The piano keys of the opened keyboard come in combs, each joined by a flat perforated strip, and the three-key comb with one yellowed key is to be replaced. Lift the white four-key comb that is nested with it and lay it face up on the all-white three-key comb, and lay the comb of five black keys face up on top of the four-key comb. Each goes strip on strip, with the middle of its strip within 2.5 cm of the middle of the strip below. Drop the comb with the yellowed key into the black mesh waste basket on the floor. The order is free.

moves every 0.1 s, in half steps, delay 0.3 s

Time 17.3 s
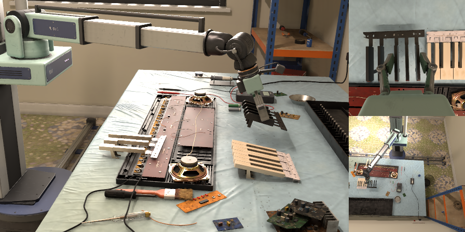C520 R571611549539592497492501400062e527559561

R498502368500500494500
R498508378
R496514394498500496500
R496522424
R494528454
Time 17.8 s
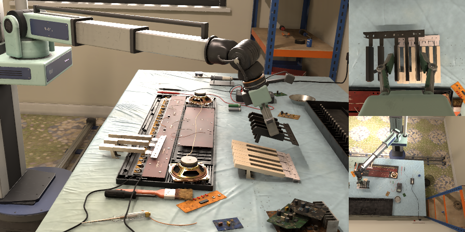C520 R571611520543590497491501400062e526560535

R494528480
R494524492
R496514498
hold
hold
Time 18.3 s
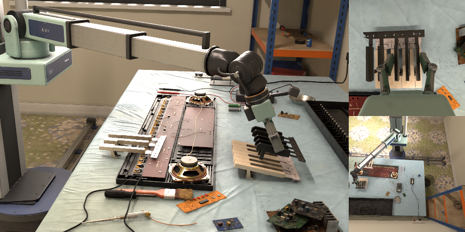C520 R570615507544590496491500400062e526564526

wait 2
R500510502
R498520502502500500500
R496528502
R494532500
R494532500
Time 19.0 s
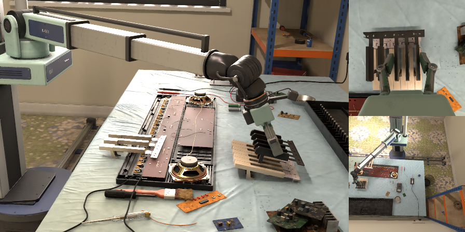C520 R569618507544590496491500400062e525566525

R494534500
R496530500
R496526500
R496516500
hold
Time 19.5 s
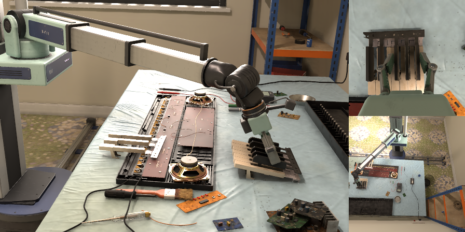C520 R568624507544590497491501400062e524572525

hold
R500502500
hold
R500502500500500500514
R500502500500500500512
hold
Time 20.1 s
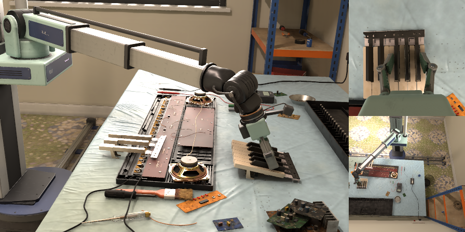C520 R568628507544590497491501400062e524575525

hold
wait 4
R504484500
R506466500
R508446500
R504434502500500500460
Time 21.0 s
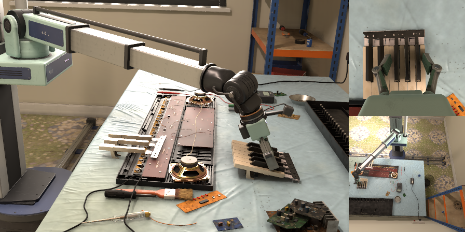C520 R568628507544590497491501400074e524575525

R480426510500502500460
R450426520500502500460
R414446530500502498462
R392468536500502498500
R378492540500502498500
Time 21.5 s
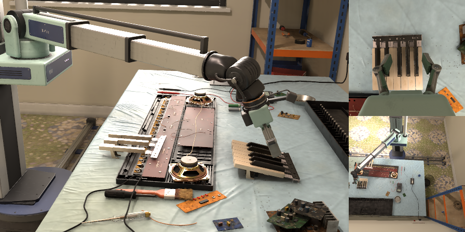C520 R568617508544590497491501400067e524565526

R374498542500504498500
R372500540
R374502542500502498500
R374502540500502498500
R374502540500504498500
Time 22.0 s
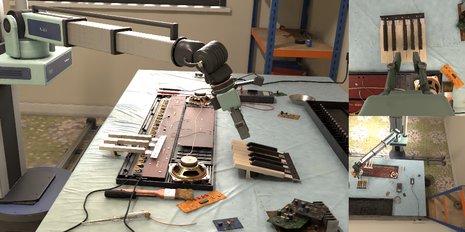C520 R545610515545589495489501401029e501559535

R374500542
R374502542500502498500
R374502540500502498500
R374502540
R374500540500504500500
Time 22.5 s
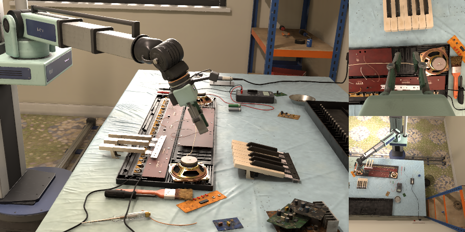C520 R517610524547588494487500401029e473560546

R374502542500504500500
R374506542500504498500
R376512540
R388522538500502498500
R406532532
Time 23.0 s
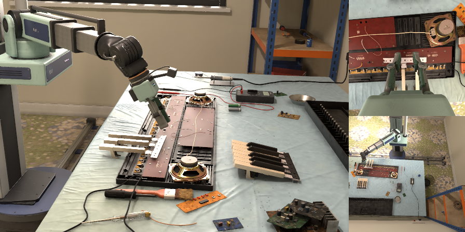C520 R489610533548588493485500401029e447560557

R436538522
R464538510
R486534504
R496528500
R498516500
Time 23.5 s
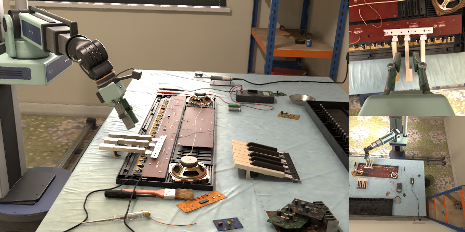C520 R466615541549587492483501401029e425565566

R500508500
hold
hold
hold
R498512500
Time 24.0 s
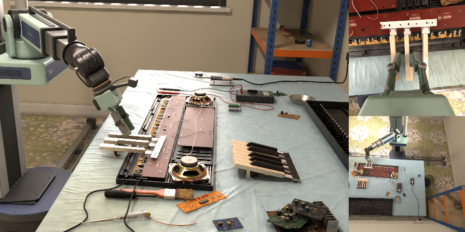C520 R464620541549587492483501401029e423569566

R498524500
R498534500498498500500
R500536500
R500532500
R500526500
R500516500
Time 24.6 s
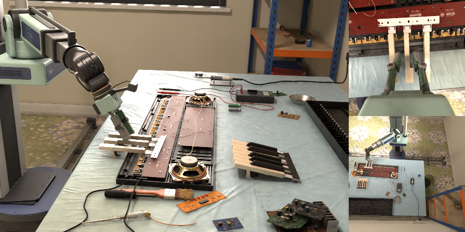C520 R464625541549587492484500401029e423573567

hold
hold
R500500500500500500470
hold
hold
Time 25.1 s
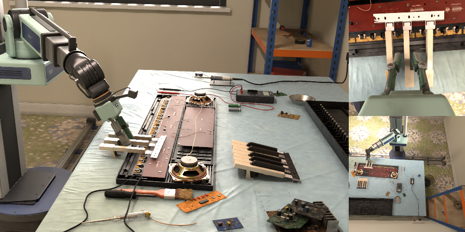C520 R464629541549587492484500401029e423576567

hold
hold
hold
hold
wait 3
R500482500
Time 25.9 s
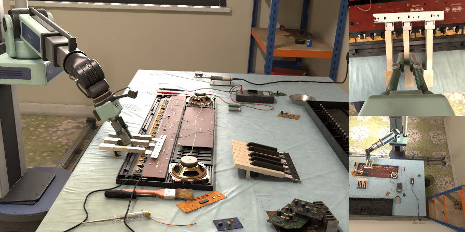C520 R464629541549587492484500401012e423576567

R500460500
R500428500
R500406500
R500398500
R500404500
R500424500
R500448500
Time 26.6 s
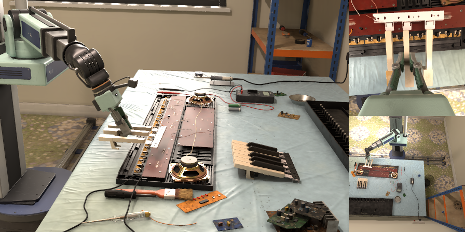C520 R464619541549587492484500401012e423568567

R500472500
hold
hold
hold
hold
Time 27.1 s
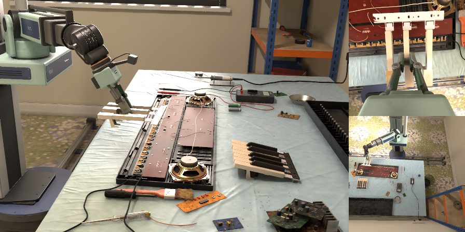C520 R464603541549587492484500401012e423555567

B500503503
B500509509
B500516515
B500522521
B501528528
B502534534
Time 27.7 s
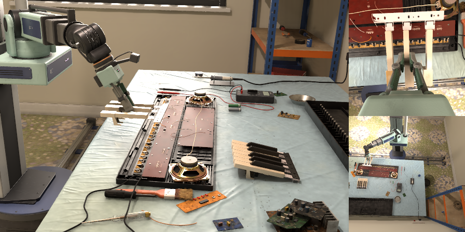C520 R467603545549587493486500401012e424554569

B502540539
B504546543
B507551548
B509555552
B511559556
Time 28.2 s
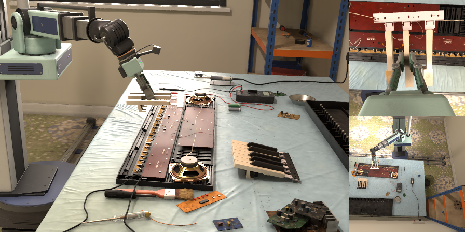C520 R482603579549587499498500400012e436554595

B515563559
B519566561
B522567563
B526567564
B530567565
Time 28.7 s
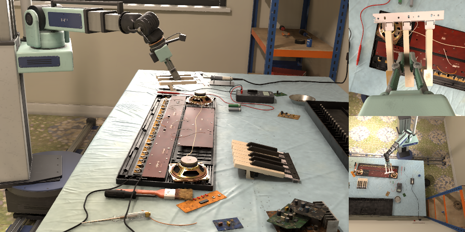C520 R505603642549587509518500402012e456554646

B533565565
B535563565
B537559563
B539555561
B539551558
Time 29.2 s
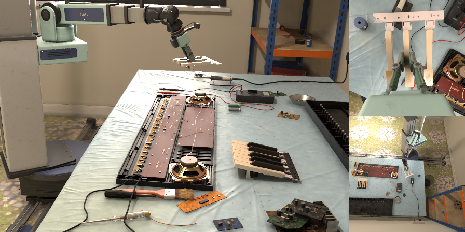C520 R524603721545587520541499409012e473554713

B539546556
B538541552
B536536548
B533530543
B530525538
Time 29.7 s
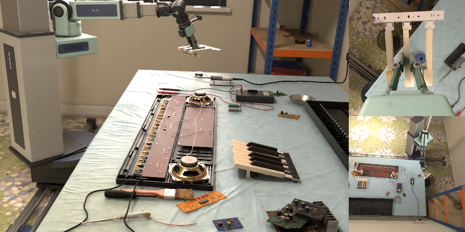C520 R531603795540587529560499420012e483554777

B526521532
B522517527
B517512521
B512508515
B507504509
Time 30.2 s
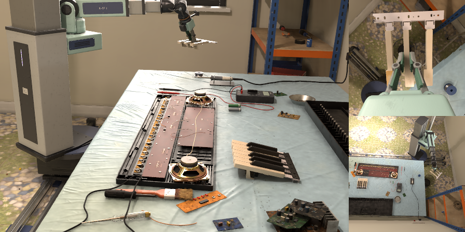C520 R531603843535587535571500430012e486554821

hold
hold
hold
hold
R492512498496500504500
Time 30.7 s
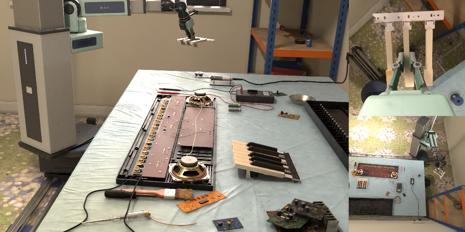C520 R531603855533587536574500433012e487554834

R484530496492500506500
R480562496490500508500
R482590496490500510500
R488616496492500510500
R492628498492500508500
